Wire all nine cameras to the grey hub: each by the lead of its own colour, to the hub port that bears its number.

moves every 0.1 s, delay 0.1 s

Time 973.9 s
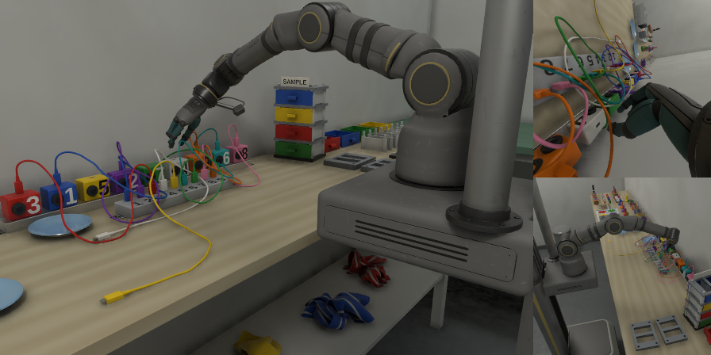C515 R448553528456587525451500413013t513521605i513557605m506537562e529488485

R496513506
R496513506
R497511505
R498508504
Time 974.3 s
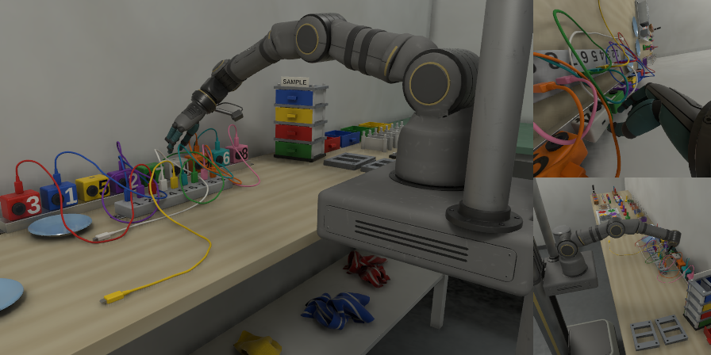C515 R446557529456587524451500413013t513521605i513557605m506537562e528493486

hold
hold
hold
hold
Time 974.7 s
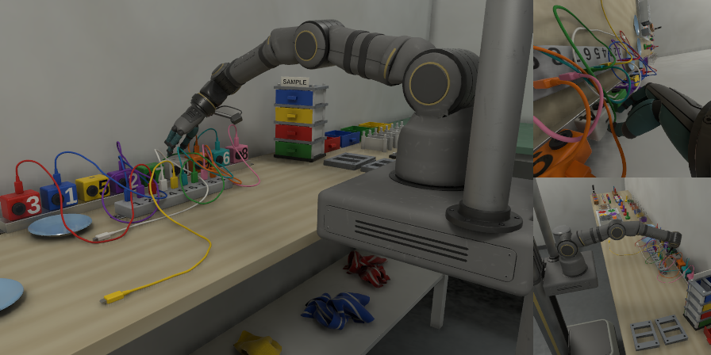C515 R446559530456587524451500413013t513521605i513557605m506537562e528496487

Rt500503500i500497500
Rt500506500i500495500
hold
Rt500505500i500495500
Rt500505500i500495500
Rt499505500i500495500
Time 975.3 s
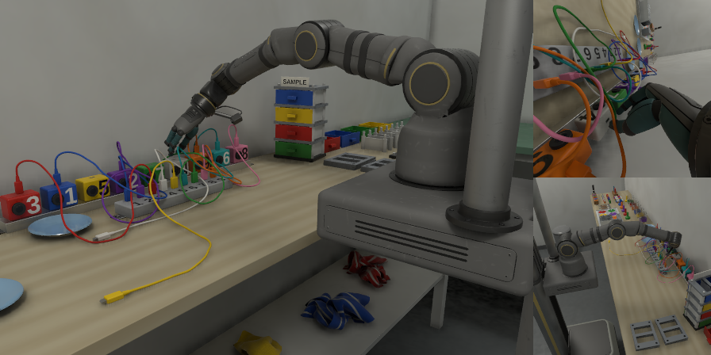C515 R446559530456587524451500413005t513527605i513552605m506537562e528496487

Rt500505500i501494500
Rt500505500i501494500
Rt500505500i501494500
Rt500506500i501494499
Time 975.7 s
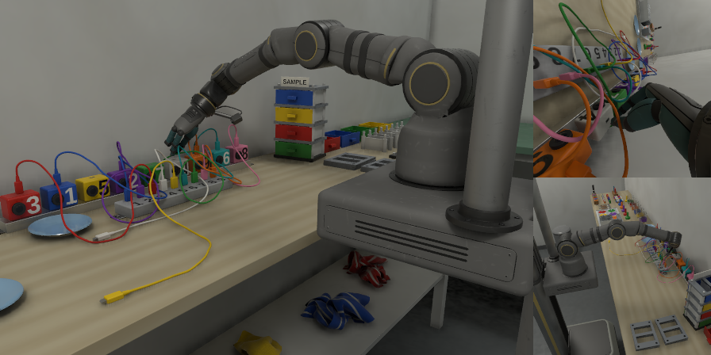C515 R446559530456587524451500413000t513533605i514546606m506537562e528496487

Rt500507499i501493498
Ri500495499
Rt500509497i501490497m500500499
Rt501513495i502486495m500500497
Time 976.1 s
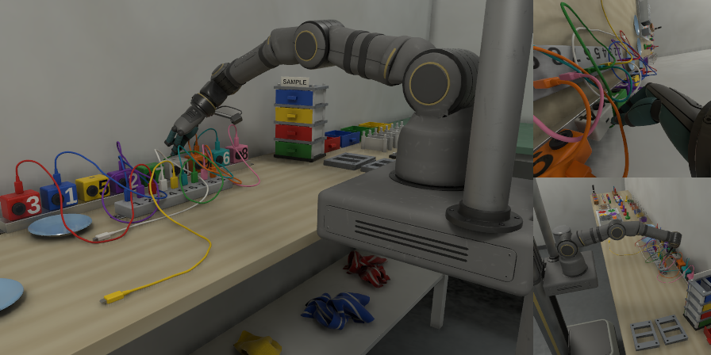C515 R446559530456587524451500413000t513534606i514546606m506537562e528496487

Rt501515494i503485494
R500498500m500500497
R500495500m500500497
R500491500i498485494
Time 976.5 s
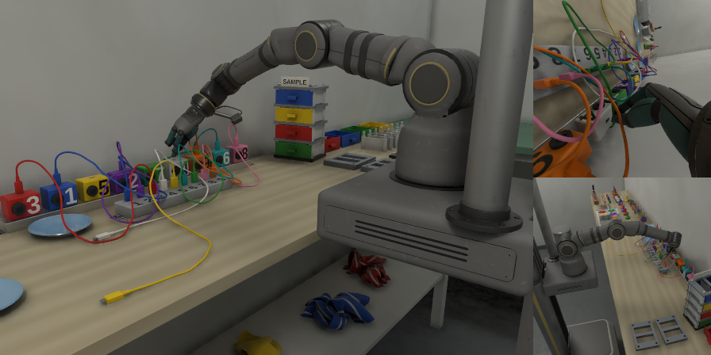C515 R446559530456587524451500413000t515536605i518545606m506537559e528496487

R499483501t498513495m500500497
R499475501
R499467501t502509497m500500498
R500463500m500500498
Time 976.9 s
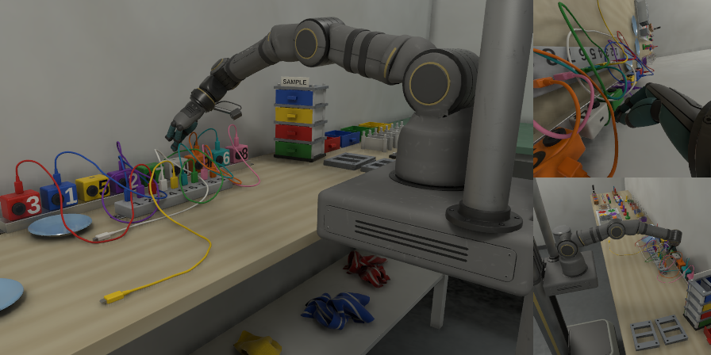C515 R446555530456587524451500413000t510541603i517539605m506537556e528495487

R501462500m500500498
R501463499m500500498
R502467499t504503499i498496499m500500499
R502470499m500500501
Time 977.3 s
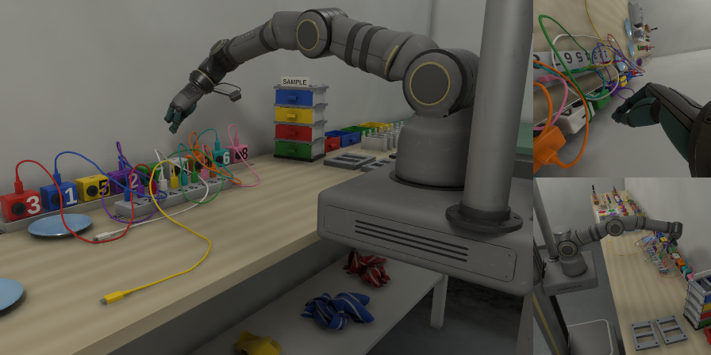C515 R446544530456587525451500413000t509541603i517539604m506537554e529491486

R502475499t504497501i498502500m500499503
R502478499i499503501m500499505
R502484499t505498500m500499505
R501488500i500503501m500500504
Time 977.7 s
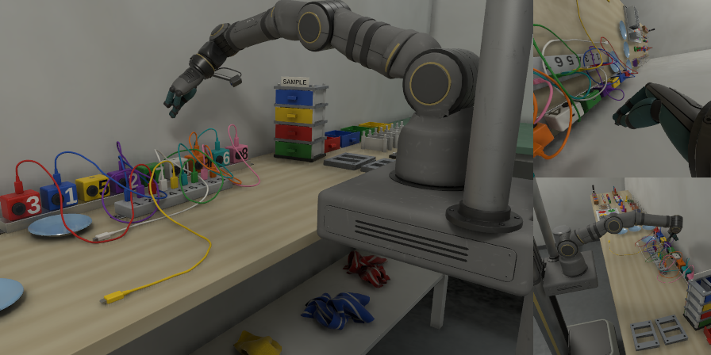C515 R446535530456587525451500413000t507537604i515540604m506537557e529487485

R501492500t505501500i501501500m500500503
Rt504503499i501498499m500500501
Rt504502500i501500500
Rt504499500i500504501
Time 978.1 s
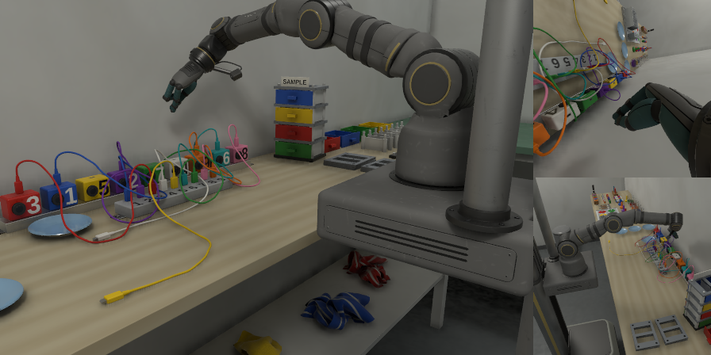C515 R446532529456587525451500413000t508537603i516539604m505536561e530487484

Rm500500501
R500500500t503499500
Rt503501500i500502501
hold
Rm500500499
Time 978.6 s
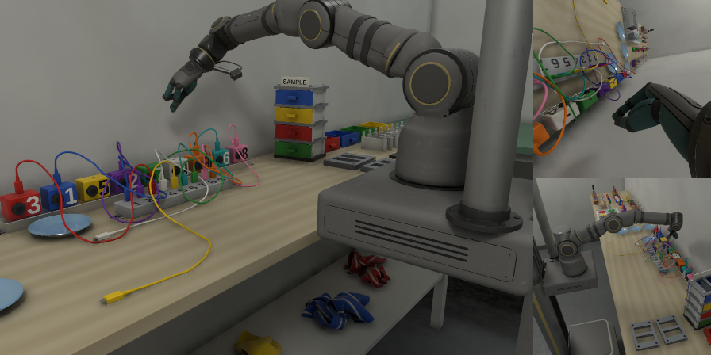C515 R446532529456587525451500413000t508536603i516540605m505536562e530487484

Rt503503499i501499499m500500498
hold
Rt503499500i501502500
Rt502490501i499510502m500500501
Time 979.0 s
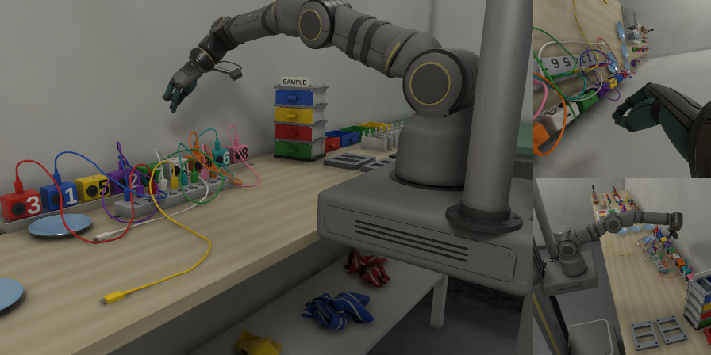C515 R446532529456587525451500413000t508538603i517540604m505536560e530487484

Rt502484501i498516502m500500502
Rt502485501i498515501
Ri498509500
Rt501496500
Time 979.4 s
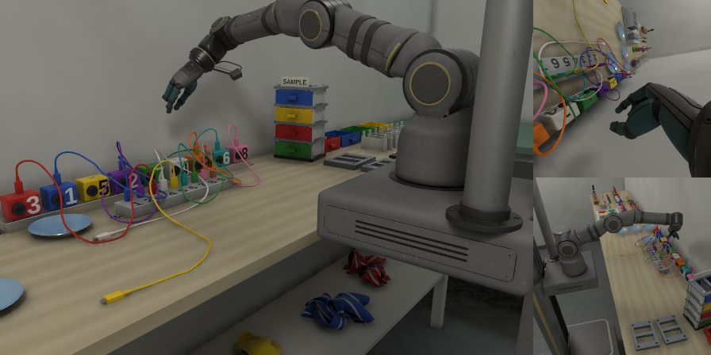C515 R446532529456587525451500413011t511523604i515556606m505536562e530487484

Rt501499500i499501499
Ri499500499
R501501500t501501501
R501502500i499499500e503499503
R502509500i499499500
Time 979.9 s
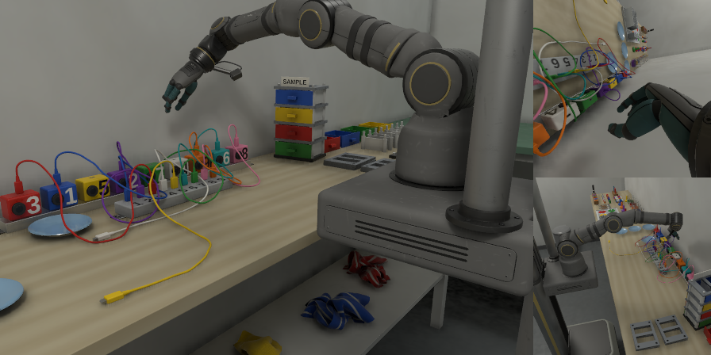C515 R446533529456587524451500413013t512521604i514557605m505536562e530487484

R503516500
R503527499
R504537499
R504542499
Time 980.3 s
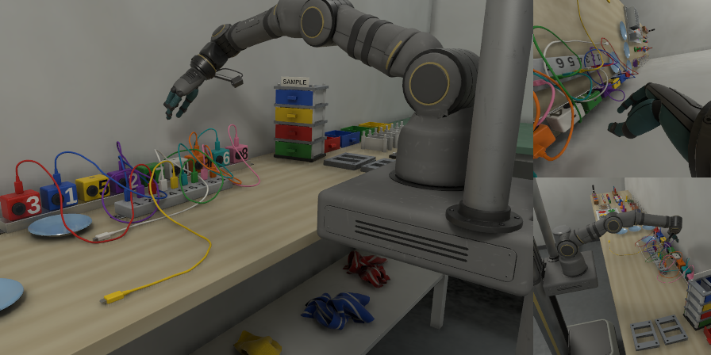C515 R447539529456587524451500413012t512522605i513557605m506536562e531486485

R504544500
R501540501
R499536502
R497530502
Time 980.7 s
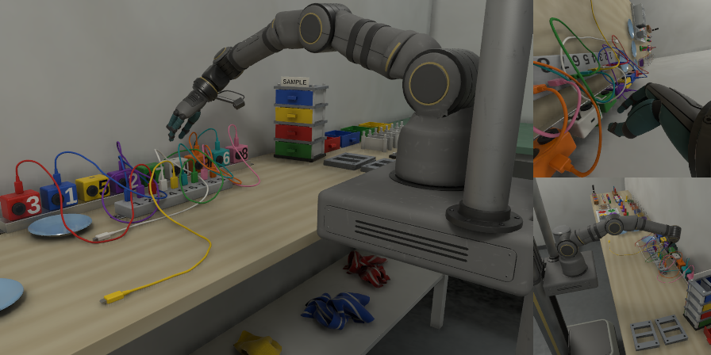C515 R448551529456587524451500413012t512522605i513557605m506536562e530489486

R496524502
R496517502
R496512502
hold
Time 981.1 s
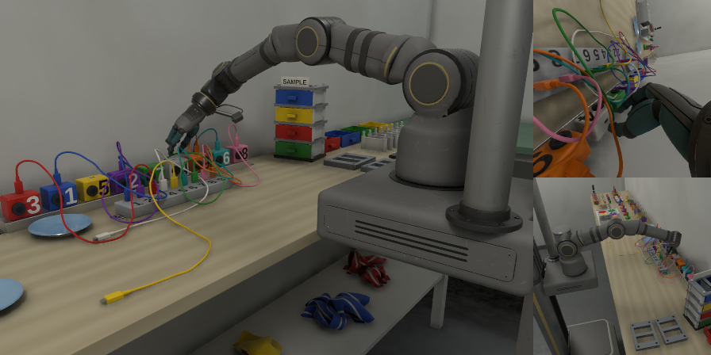C515 R446559530456587524451500413012t512522605i513557605m506536562e529495487

R499503501
hold
hold
Rt501502500i500499500
Rt501506500i500496500
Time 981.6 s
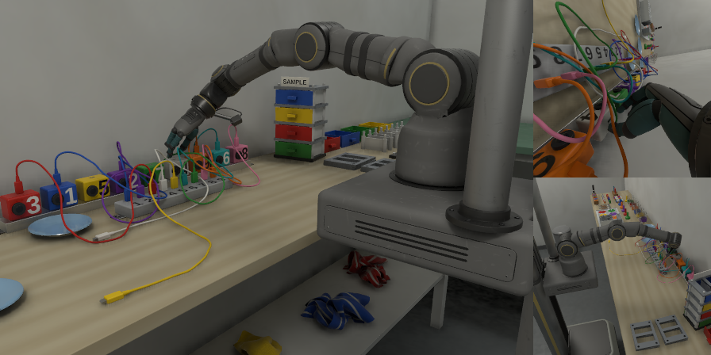C515 R446560530456587524451500413012t512522605i513557605m506536562e528497488

hold
Rt500505500i500496500
Rt499505500i500496500
Rt499505500i500496500
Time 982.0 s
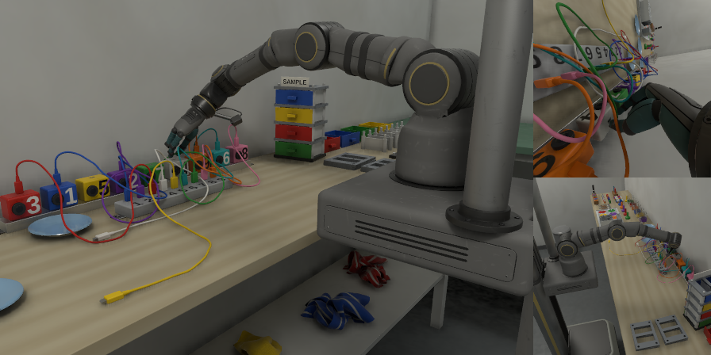C515 R446560530456587524451500413004t513528605i513553605m506536562e528497488

Rt500505500i501495500
Rt500506500i500495500
Rt500506500i500495500
Rt500506500i501495500
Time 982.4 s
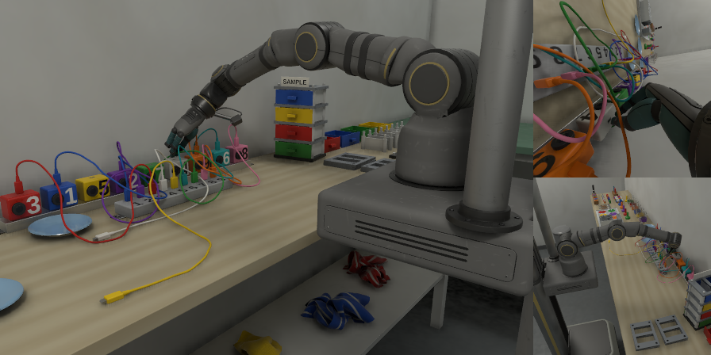C515 R446560530456587524451500413000t513534605i513548606m506536562e528497488

Rt500507499i501494499
Ri501492498
Rt500507498i501495498
Rt501514496i502489496
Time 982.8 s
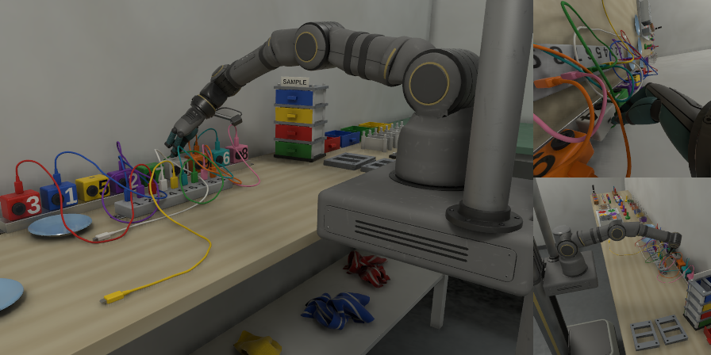C515 R446560530456587524451500413000t513535606i513546606m505536562e528497488

Rt502520493i503483493m500500497
Rt502522491i504480491
Ri503480492m500500497
Rm500500497
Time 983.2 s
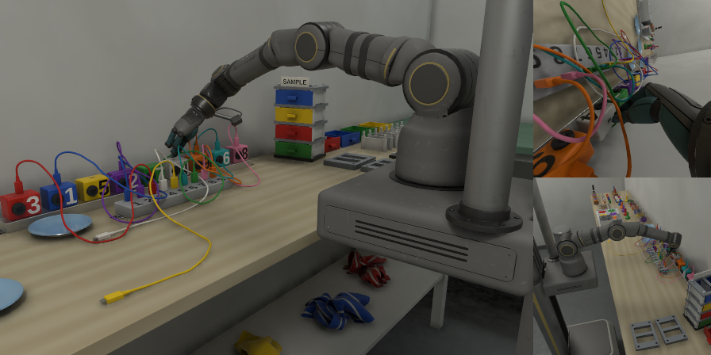C515 R446560530456587524451500413000t512537605i513546606m505537560e528497488

hold
Rm500500497
hold
Rm500500498
Rm500500498
Rm500500498
R500497500
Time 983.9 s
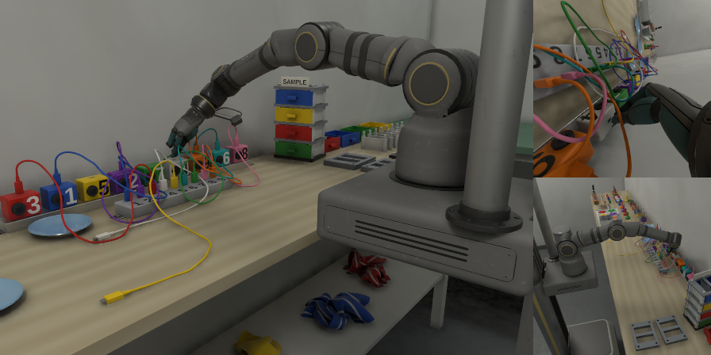C515 R446560530456587524451500413000t513536606i514545606m505537554e528497488

R499492500m500501498
R498484500m500501499
R497476500
R497468499
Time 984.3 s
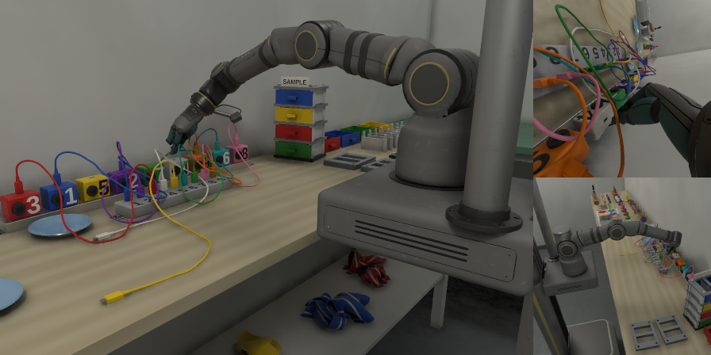C515 R446557530456587524451500413000t513536606i514545606m505538553e528496487

R498463499
R499459498
R501458498
R502459498
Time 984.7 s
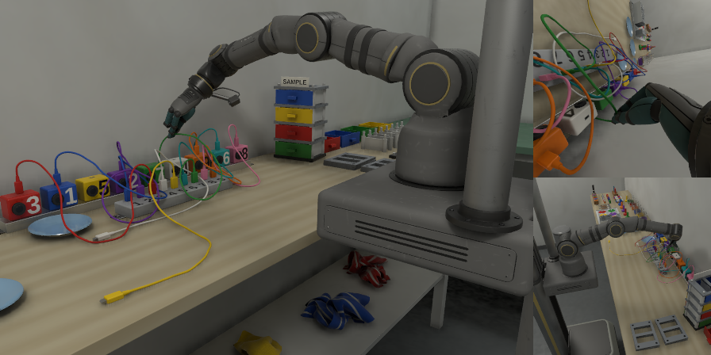C515 R445546530456587525451500413000t513536606i514545606m505538553e528493486

R503461498
R503464498
R503467498
R502472498
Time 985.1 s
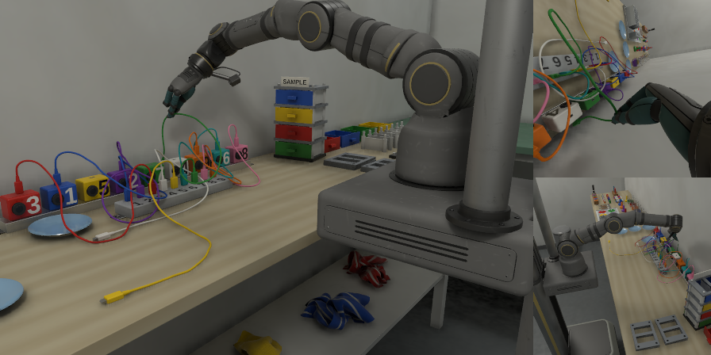C515 R445535529456587525451500413000t513536606i514545606m505538553e529488485

R502477498
R502483499
R502487500
R501492500
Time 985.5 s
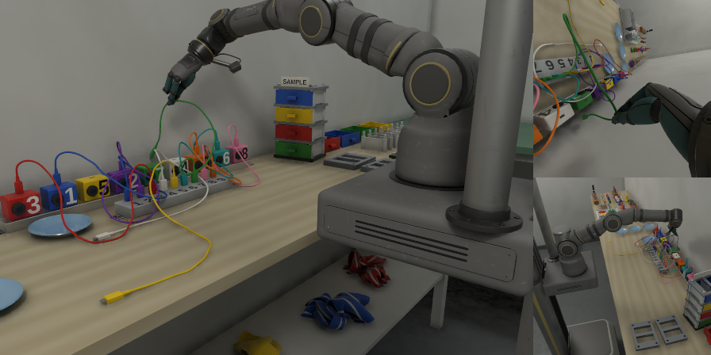C515 R446528528456587525451500413000t513536606i514545606m505538553e530485484

R501495500
hold
hold
hold
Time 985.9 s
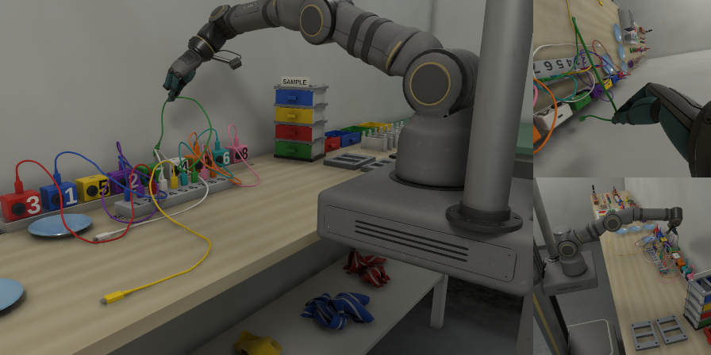C515 R446526528456587525451500413000t513536606i514545606m505538553e530485484

hold
hold
hold
hold
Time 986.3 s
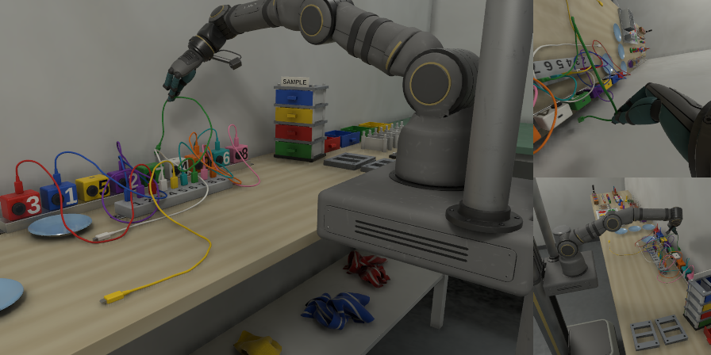C515 R446526528456587525451500413000t513536606i514545606m505538553e530485484

hold
hold
hold
R502494499
R504488498500499500500
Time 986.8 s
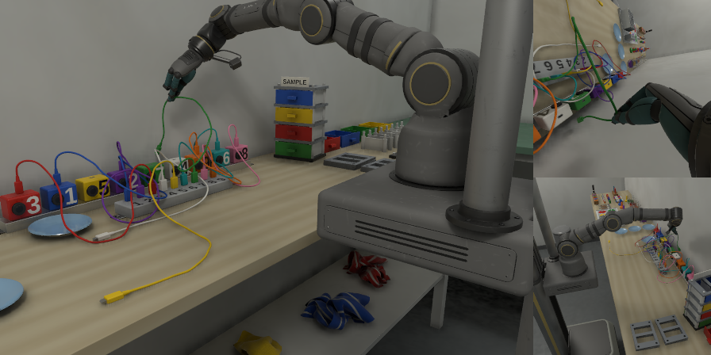C515 R446526528456587525451500413000t513536606i514545606m505538553e530485484

R508477495500497500500
R514469491500495500500
R523465485500491500500e516470492
R531467479500488500500
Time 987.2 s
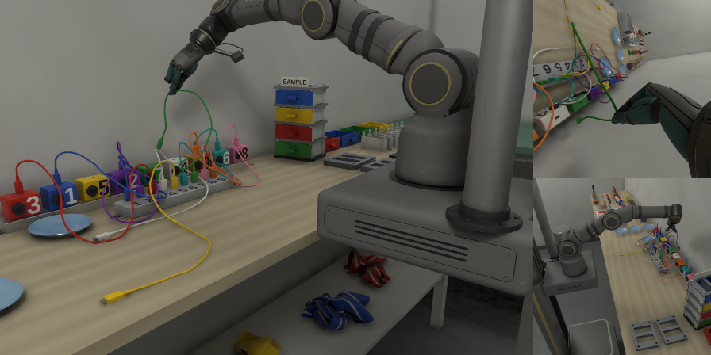C515 R448521527456587524453500412000t513536606i514545606m505538553e531482483

R539474473500486500500
R543482468500485500500
R547490465500484500500
R548497464499484500500
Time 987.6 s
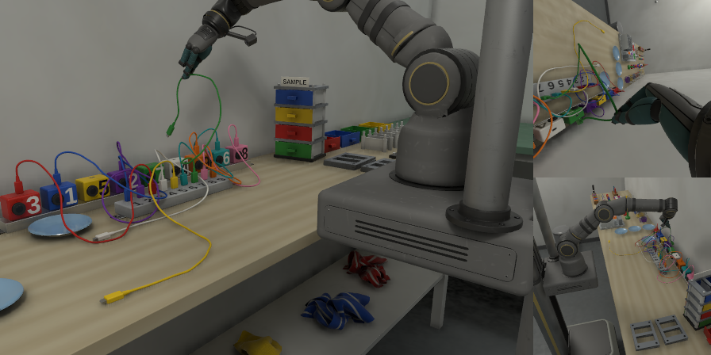C515 R458512520453586518465500406000t513536606i514545606m505538553e538469478

R549504463499484499500
R548509463499484499500
R547514464500483499500
R545518465500483499500
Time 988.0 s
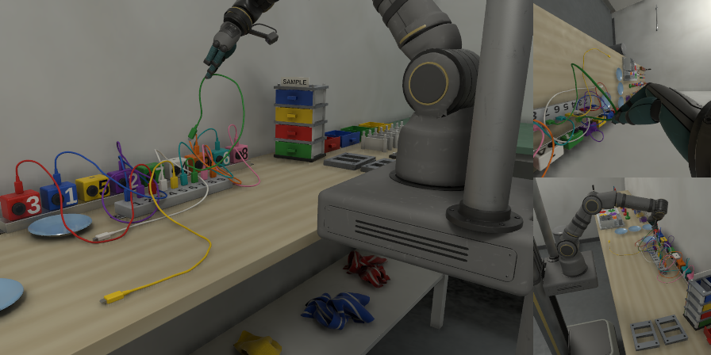C515 R473512508450586510481500402000t513536606i514545606m505538553e547458470

R543524467500483499500
R541530469500484499500
R537537472499484499500
R534542476499484500500
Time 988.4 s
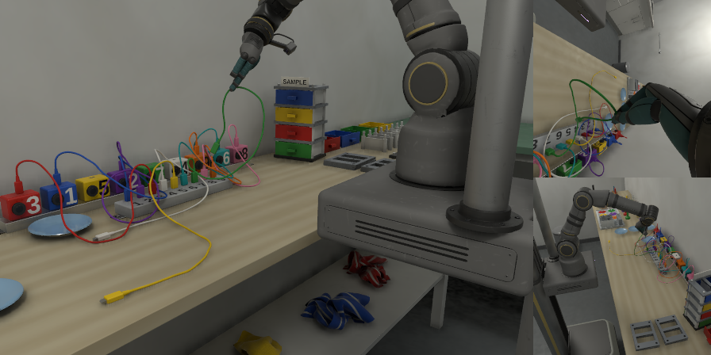C515 R486519497450586501498501400000t513536606i514545606m505538553e553453465

R530547480499484500500
R527551485500484500500
R525553491500484499500
R524554498500484499500
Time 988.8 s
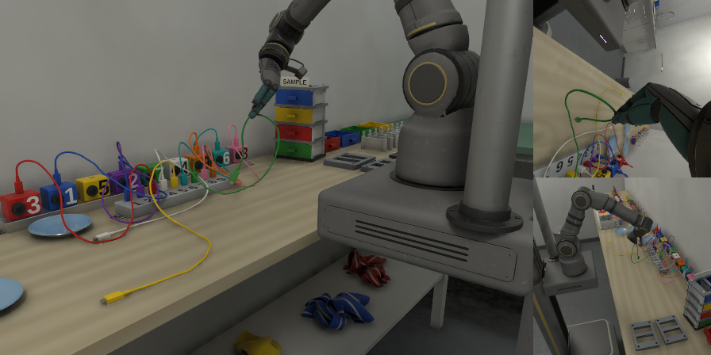C515 R496532490450586492515500401000t513536606i514545606m505538553e554453465

R523555506500484499500
R522555512500484500500e485525532
R521553519500484500500
R521552523501484500500
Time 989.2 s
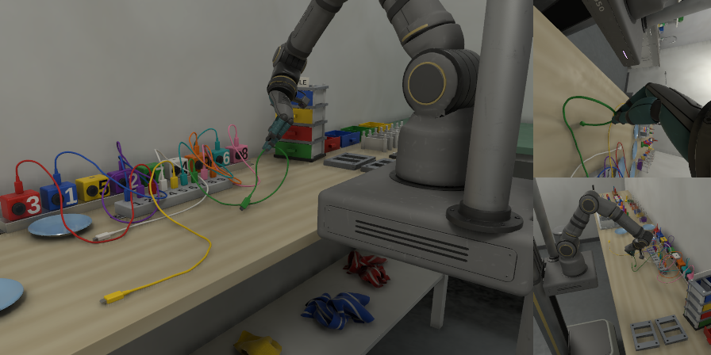C515 R503549490452586484532500405000t513536606i514545606m505538553e549458472

R522549527501484500500
R524547530501484500500
R525541531500486500500e482536523
R525535532500488499500e480535517
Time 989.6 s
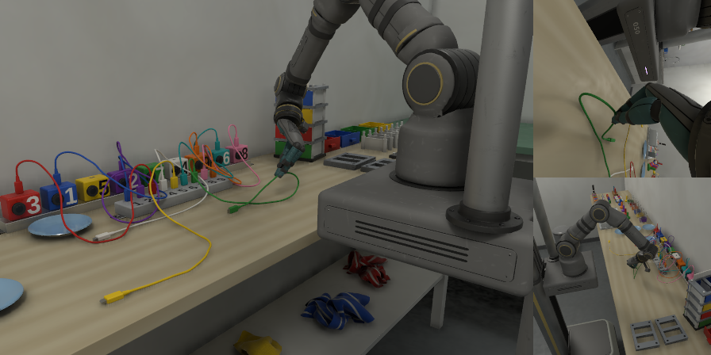C515 R510565498456586476548500412000t513536606i514545606m505538553e545469483

R523526529500491499500e481530511
R521519525501494499500e485524508
R518512521e491517505
R514508517e494513504
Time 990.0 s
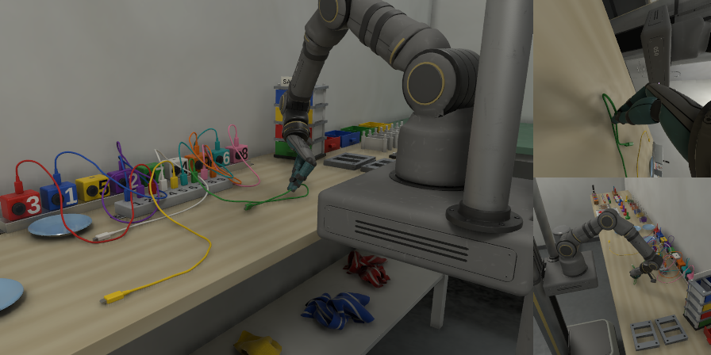C515 R517574507459586471557499418000t513536606i514545606m505538553e539479487

R510504513e495510503
R507503509e496507501
R504501506e497504500
hold
